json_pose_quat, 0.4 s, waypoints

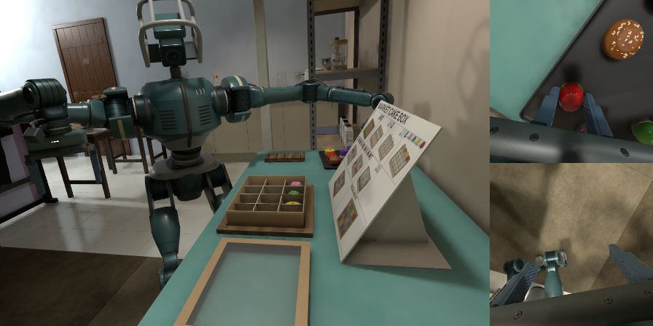R 397 -338 163, 0 0 -100, -1 -100 0, 110. L 342 665 27, 0 1 -100, -100 8 0, 36. Base. Camera 1153 -169 373, -90 32 -29, 36 93 -9
{"right": {"position": [0.397, -0.338, 0.163], "rotation": [0.000, -1.000, 0.004, -0.001], "gripper": 0.110}, "left": {"position": [0.342, 0.665, 0.027], "rotation": [0.003, -0.680, 0.733, 0.004], "gripper": 0.036}, "base": [0.000, 0.000, 0.000]}

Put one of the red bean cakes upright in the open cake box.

{"left": {"position": [0.342, 0.665, 0.029], "rotation": [0.003, -0.680, 0.733, 0.003], "gripper": 0.033}}
